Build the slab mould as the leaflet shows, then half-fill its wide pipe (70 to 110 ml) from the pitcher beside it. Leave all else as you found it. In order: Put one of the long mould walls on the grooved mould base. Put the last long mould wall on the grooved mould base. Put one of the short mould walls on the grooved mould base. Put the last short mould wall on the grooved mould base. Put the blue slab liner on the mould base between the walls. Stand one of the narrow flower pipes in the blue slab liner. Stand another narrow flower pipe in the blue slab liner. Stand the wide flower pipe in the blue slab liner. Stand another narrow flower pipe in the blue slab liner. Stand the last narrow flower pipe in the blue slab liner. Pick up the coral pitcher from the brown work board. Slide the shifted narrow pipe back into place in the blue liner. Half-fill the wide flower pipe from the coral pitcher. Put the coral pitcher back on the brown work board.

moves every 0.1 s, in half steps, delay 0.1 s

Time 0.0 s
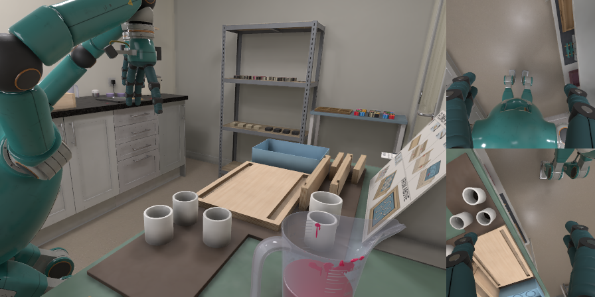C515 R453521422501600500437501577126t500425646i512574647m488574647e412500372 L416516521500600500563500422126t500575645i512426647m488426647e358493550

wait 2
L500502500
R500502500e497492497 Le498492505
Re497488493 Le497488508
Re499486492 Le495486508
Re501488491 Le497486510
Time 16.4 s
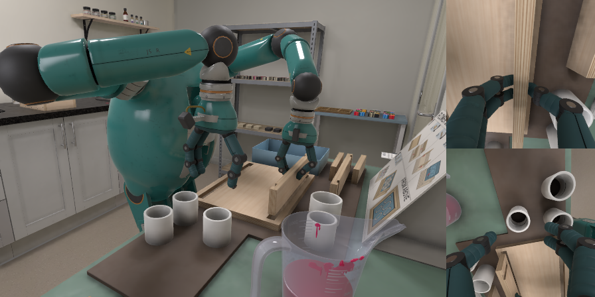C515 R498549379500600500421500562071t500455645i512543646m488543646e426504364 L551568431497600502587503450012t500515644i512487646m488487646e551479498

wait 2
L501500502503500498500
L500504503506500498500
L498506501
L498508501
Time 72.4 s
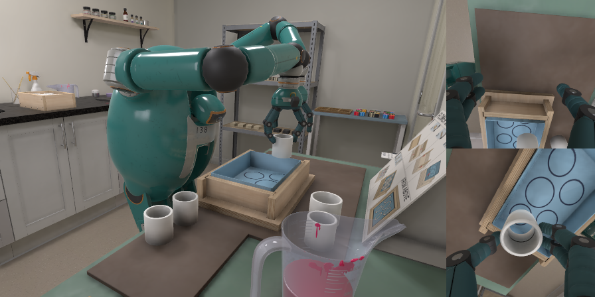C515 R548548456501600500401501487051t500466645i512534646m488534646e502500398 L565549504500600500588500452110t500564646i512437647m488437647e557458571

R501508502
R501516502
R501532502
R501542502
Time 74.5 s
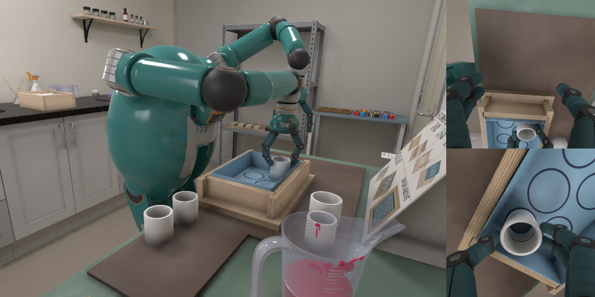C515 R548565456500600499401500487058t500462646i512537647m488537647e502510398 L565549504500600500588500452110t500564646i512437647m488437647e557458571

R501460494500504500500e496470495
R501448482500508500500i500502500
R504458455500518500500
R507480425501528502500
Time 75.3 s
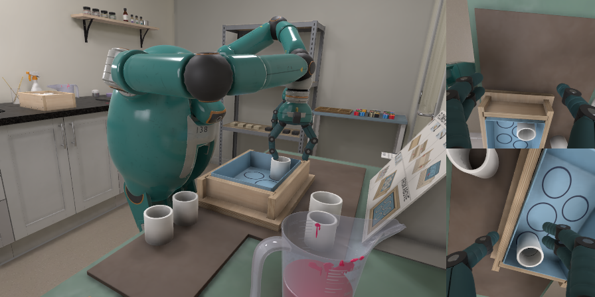C515 R550555433500600500402500519064t500459646i512540647m488540647e492504387 L565549504500600500588500452110t500564646i512437647m488437647e557458571

R508500410499536498500
R508502410499534498500
R509500411500534500500
R507500412500536500500
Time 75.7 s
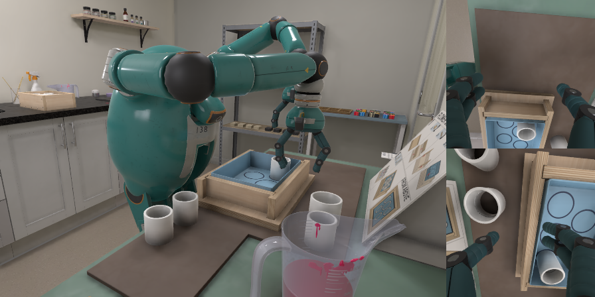C515 R552555413500600500410500544064t500459646i512540647m488540647e485504381 L565549504500600500588500452110t500564646i512437647m488437647e557458571

R506502411498536501500e477492482
R508502410498534501500e480490487
R509498411499534498500
R508498414499534498500
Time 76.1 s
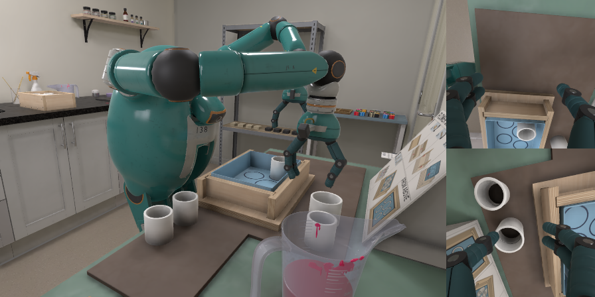C515 R553555394500600500425500566064t500459646i512540647m488540647e481503378 L565549504500600500588500452110t500564646i512437647m488437647e556458571

R506506421500530500500
R505508434500526500500
R505510456499516498500
R502512479497508500500
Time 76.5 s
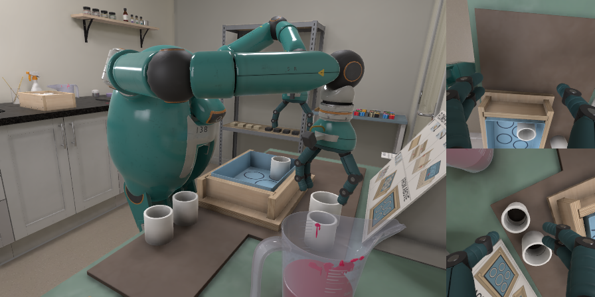C515 R554557380500600501438500579064t500459646i512540647m488540647e480504377 L565549504500600500588500452110t500564646i512437647m488437647e557458571

R500510493
hold
hold
R500500500
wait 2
R500508500t500497500i500503500m500503500
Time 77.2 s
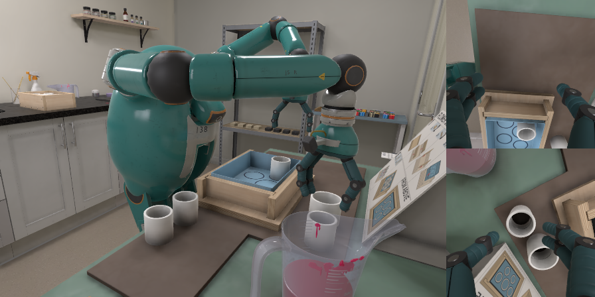C515 R554558379500600499439500579064t500459646i512540647m488540647e480504377 L565549504500600500588500452110t500564646i512437647m488437647e557458571

R500516500
R500532500t500497500i500503500
R500542500
R500548500
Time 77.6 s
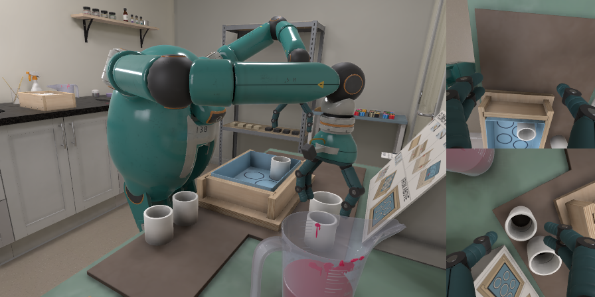C515 R554564379500600500439500579070t500456646i512543647m488543647e480507377 L565549504500600500588500452110t500564646i512437647m488437647e557458571

R500544500
R500532500
R500522500
hold
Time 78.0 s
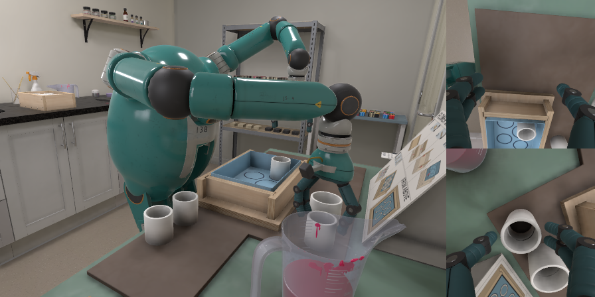C515 R554571379500600500439500579070t500456646i512543647m488543647e480511377 L565549504500600500588500452110t500564646i512437647m488437647e557458571

hold
hold
Rt500504500i500496500m500496500
Rt500512500i500488500m500489500
Rt500509499i500493499m500493499
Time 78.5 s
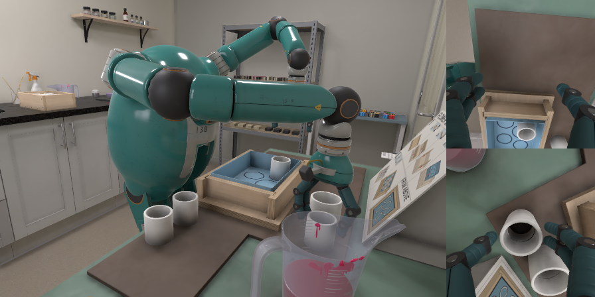C515 R555572379500600499439500579063t500460646i512540647m488539647e480511377 L565549504500600500588500452110t500564646i512437647m488437647e557458571

Rt500502500i500498500m500498500
Rt500503500i500498500m500498500
Rt500516497i500487498m500488498
Rt500529491i500477495m500477495
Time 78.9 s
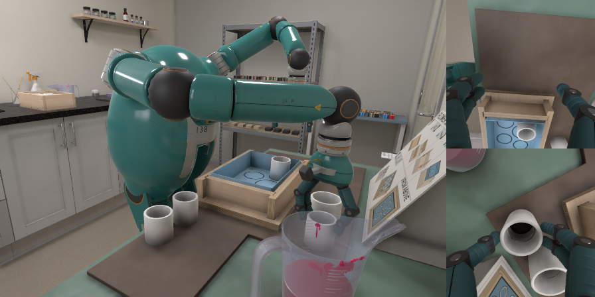C515 R555572379500600499439500579053t500465645i512535647m488535646e480511377 L565549504500600500588500452110t500564646i512437647m488437647e557458571

Rt500534488i500473493m500474493
R500498500t500530490i500476494m500477494
R500490500t500527491m500478495
R500476500t500524493i500478495m500480496
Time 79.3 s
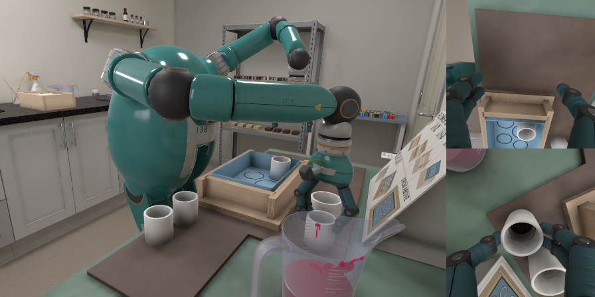C515 R554571379500600499439500579051t500467645i512535646m488534646e480511377 L565549504500600500588500452110t500564646i512437647m488437647e557458571

R500452500t500523494i500480496m500481496
R500430500t500521494i500481496m500482496e499460496
R500410500t500521495m500483497e502450499
R498404504500502500500t500520495i500482497e501452502
